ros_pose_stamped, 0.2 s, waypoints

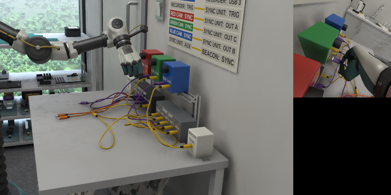R 523 -644 148, 21 -15 -97, -38 -92 6, 0, tips 17 38 107, 19 54 108, 7 45 62, -10 43 56, -22 42 51. Base. Camera -246 -1630 494, 60 73 -31, 78 -63 3
pose: {position: {x: 0.5232, y: -0.6442, z: 0.1481}, orientation: {x: 0.973, y: -0.191, z: 0.117, w: 0.055}}
gripper: {position: 0.0000}
thumb: {thumb_x: 0.0173, thumb_y: 0.0382, thumb_z: 0.1066}
index: {index_x: 0.0188, index_y: 0.0541, index_z: 0.1080}
middle: {middle_x: 0.0068, middle_y: 0.0452, middle_z: 0.0623}
ring: {ring_x: -0.0105, ring_y: 0.0434, ring_z: 0.0555}
little: {little_x: -0.0220, little_y: 0.0416, little_z: 0.0510}
base: {forward: 0.0000, left: 0.0000, turn_left: 0.000}

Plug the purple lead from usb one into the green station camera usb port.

pose: {position: {x: 0.5249, y: -0.6446, z: 0.1476}, orientation: {x: 0.973, y: -0.193, z: 0.119, w: 0.049}}
thumb: {thumb_x: 0.0184, thumb_y: 0.0452, thumb_z: 0.1034}
index: {index_x: 0.0198, index_y: 0.0480, index_z: 0.1048}
middle: {middle_x: 0.0068, middle_y: 0.0452, middle_z: 0.0622}
ring: {ring_x: -0.0107, ring_y: 0.0437, ring_z: 0.0552}
little: {little_x: -0.0210, little_y: 0.0402, little_z: 0.0523}
